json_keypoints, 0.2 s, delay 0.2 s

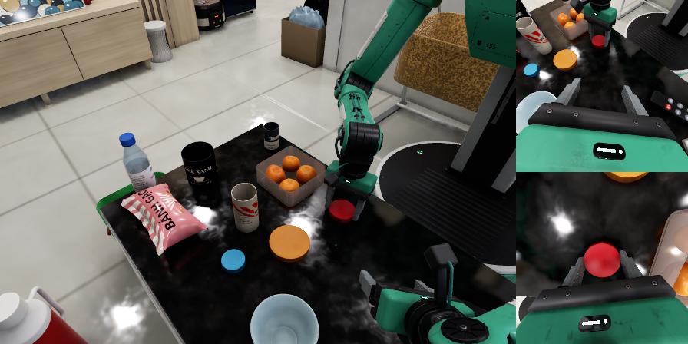R 481 -150 16, 13 3 -99, 26 -97 1, 66. L 657 72 158, -50 -58 -64, -65 74 -15, 80. Camera 974 143 654, -45 -58 -68, -76 64 -4
{"right": {"points": [465.0, -152.9, 134.6, 469.9, -108.3, 15.4, 491.8, -191.0, 16.0]}, "left": {"points": [717.1, 140.9, 235.6, 624.1, 108.6, 150.7, 689.5, 34.5, 166.1]}}

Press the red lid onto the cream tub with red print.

{"right": {"points": [498.3, -174.3, 182.1, 504.8, -135.8, 62.9, 523.5, -206.4, 63.4]}, "left": {"points": [717.0, 140.9, 235.5, 624.1, 108.6, 150.6, 689.5, 34.5, 166.0]}}
